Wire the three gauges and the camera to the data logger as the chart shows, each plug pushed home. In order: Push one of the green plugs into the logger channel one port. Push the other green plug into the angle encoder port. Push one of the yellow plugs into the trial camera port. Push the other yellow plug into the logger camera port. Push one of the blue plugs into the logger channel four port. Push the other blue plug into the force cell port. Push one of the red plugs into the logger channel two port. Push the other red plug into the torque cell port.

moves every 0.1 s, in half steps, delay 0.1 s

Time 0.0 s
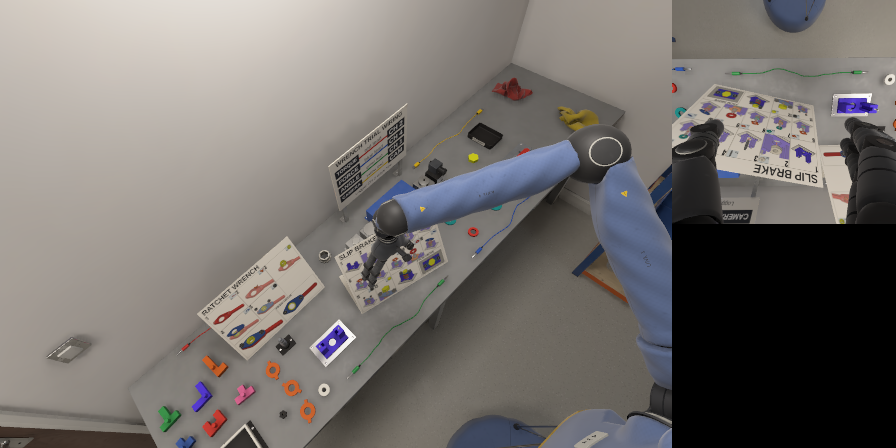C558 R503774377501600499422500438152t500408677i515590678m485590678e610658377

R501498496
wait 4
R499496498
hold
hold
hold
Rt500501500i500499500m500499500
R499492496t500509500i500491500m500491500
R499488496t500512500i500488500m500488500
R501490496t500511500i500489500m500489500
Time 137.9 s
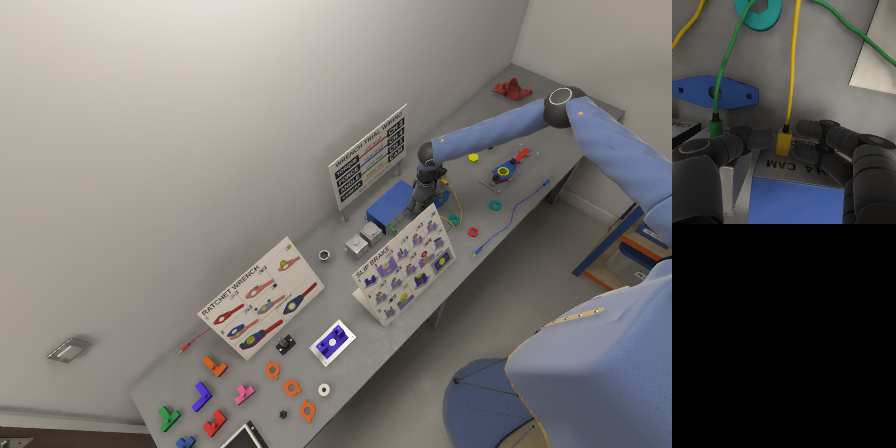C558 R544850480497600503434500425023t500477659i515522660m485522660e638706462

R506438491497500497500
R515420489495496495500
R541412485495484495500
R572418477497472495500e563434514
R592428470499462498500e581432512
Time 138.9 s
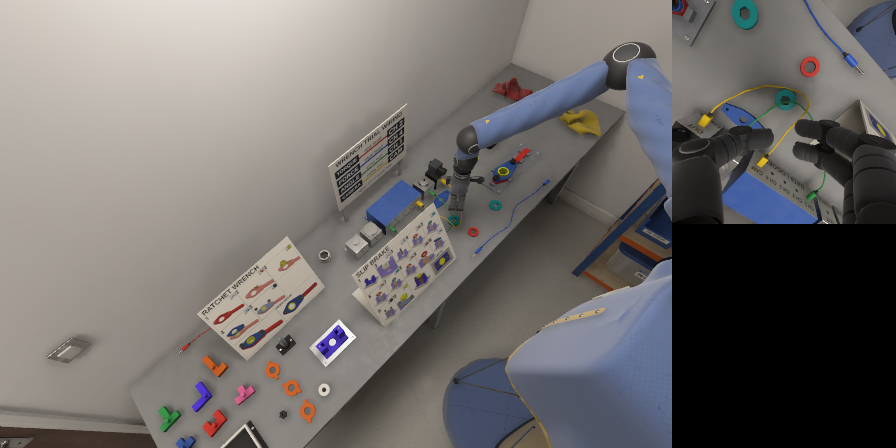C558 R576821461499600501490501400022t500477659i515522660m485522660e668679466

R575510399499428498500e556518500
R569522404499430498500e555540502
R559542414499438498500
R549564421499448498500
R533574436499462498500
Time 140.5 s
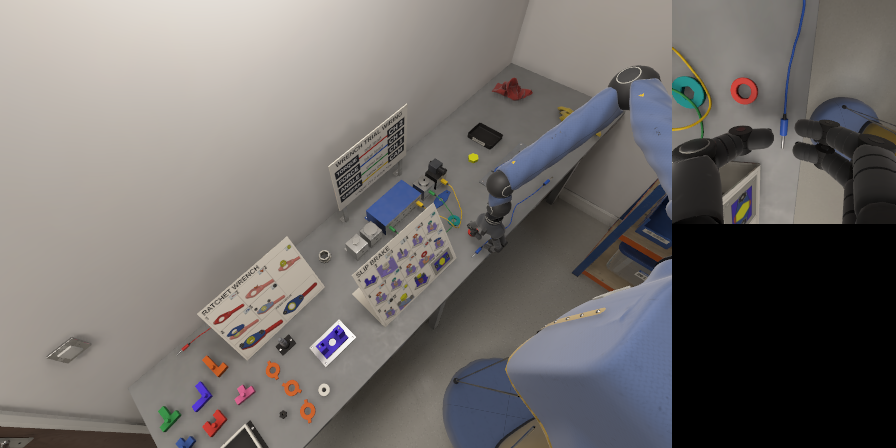C558 R600844426500600500568500426022t500477659i515522660m485522660e682699466

R495528497
R493544494
R493552494498502500500
R495548495
R499538498
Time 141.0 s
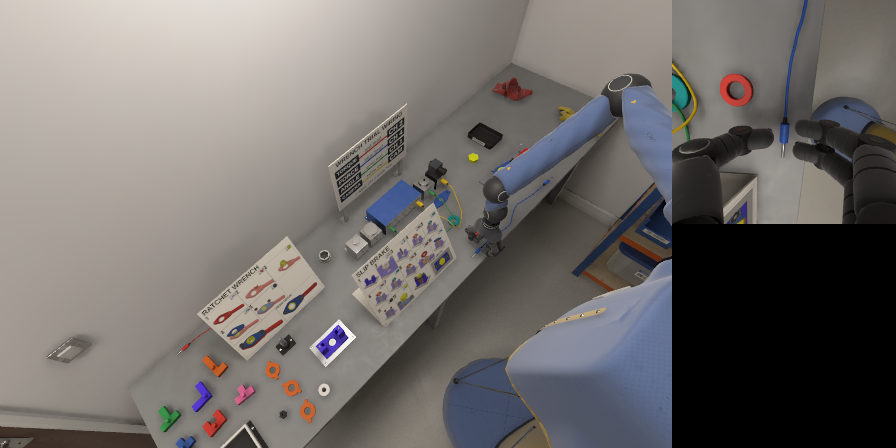C558 R598854426500600499567499426022t500477659i515522660m485522660e679706465

R499526498502500500500
R499518498e494512499
R499508496
hold
hold
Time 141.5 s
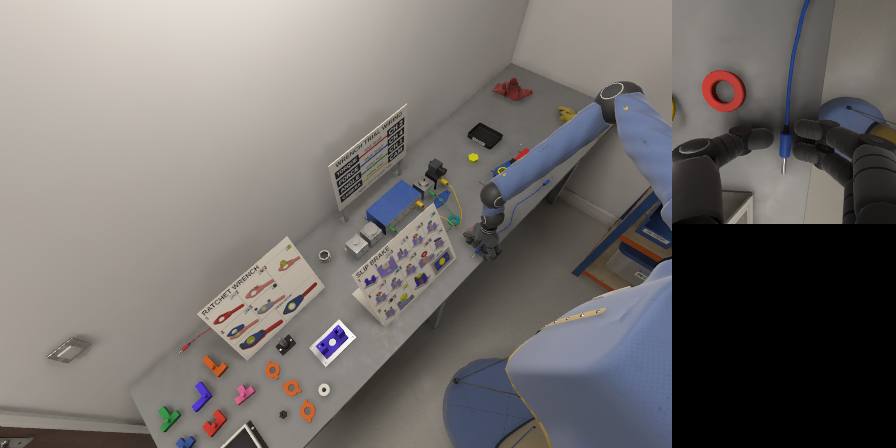C558 R598860426500600500567500426022t500477658i515521659m485521659e677710465

hold
Ri500501501m500501501
Rt500500501
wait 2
Rt500505501i500496501m500496501
hold
Rt500504500i500495500
Rt500503500i500495500m500495500
Rt500503500i500495500m500495500
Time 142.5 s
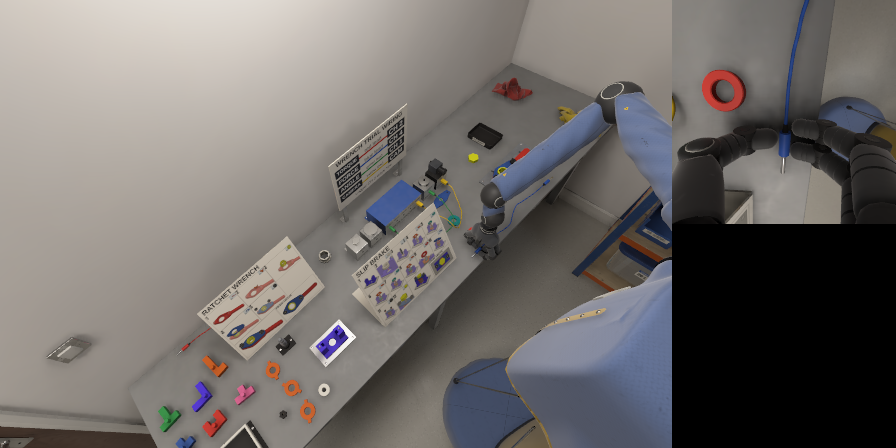C558 R598860426500600500567500426014t500481659i515518660m485518660e677710465

R500502498
Rt500498501i500496501m500501501
Rt500501499i500499500m500498500
Rt500508495i500493496m500493496
Rt500516491i500488494m500487494
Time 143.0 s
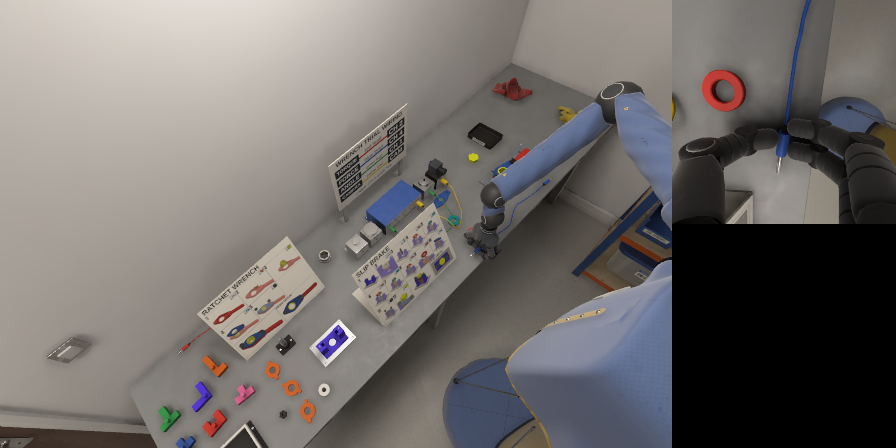C558 R598860426500600500567500426009t500482658i515513660m485515660e677710465

R500498498t500517490i500487493m500486493
R499492498
R499484498t500516491i500487493m500486493
R500474498m500485493
R501470496t500516490i500486493
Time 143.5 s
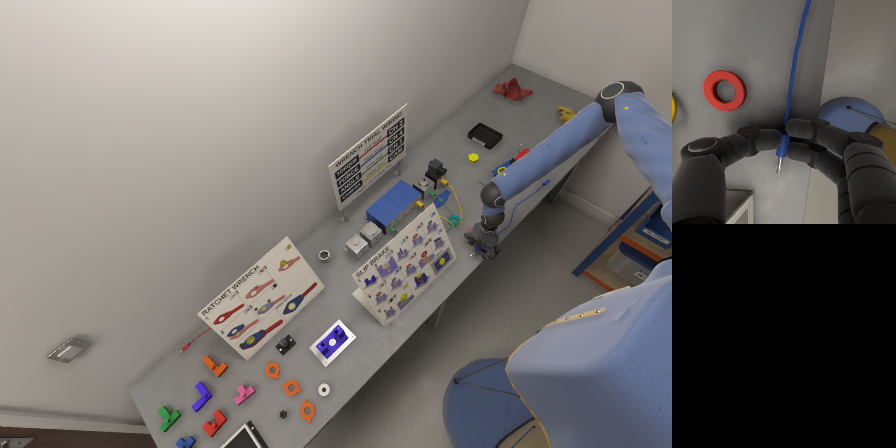C558 R598859426500600500567500426004t500486657i515511659m485513659e677710465

R499470496
R499476498
hold
hold
hold
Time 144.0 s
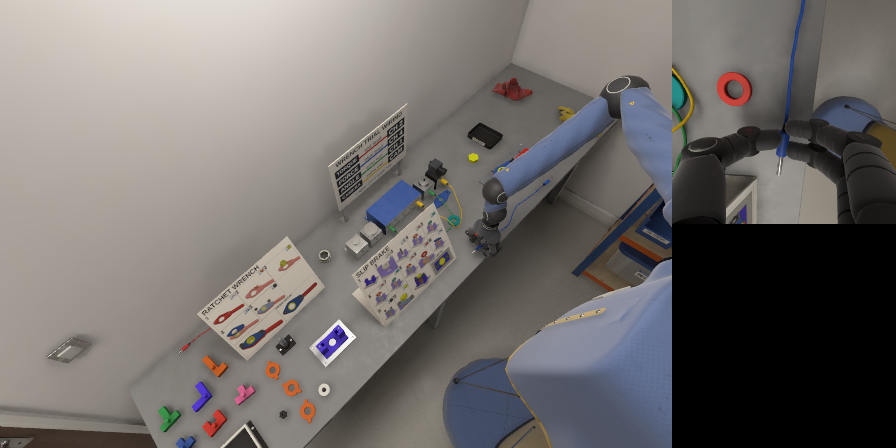C558 R598853426500600500567500426003t500486658i515510659m485513660e679706465

hold
Rt500517489i500486492m500484491
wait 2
R499484498
R496466499
R494442499500502500500e506462501
R495420497500504500500e510444502
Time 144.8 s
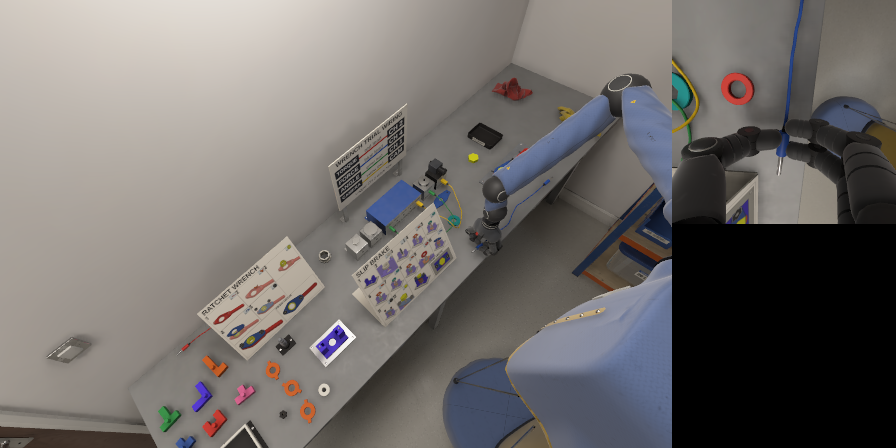C558 R598850426500600500567500426003t500486658i515510659m485513660e679704466

R494400499500506500500
R494394500500506500500
R489392501500508498500e511430499
R489394503499512498500e509428496
R486404507499516498500e514440495
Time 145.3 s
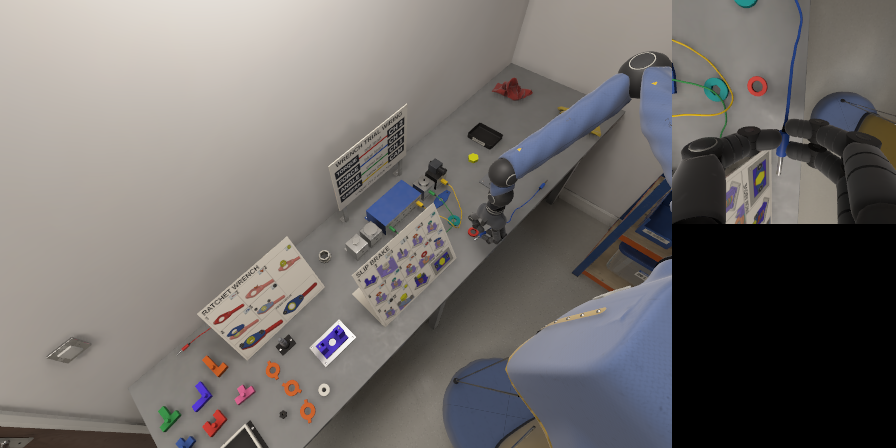C558 R597824427499600500563501422003t500486658i515510659m485513660e683686466

R488418507499518498500e512450495
R485430511500518500500e510458494
R482438516500522500500e505464495
R474444531499534498500e501470496
R463446548498546500500e495472495
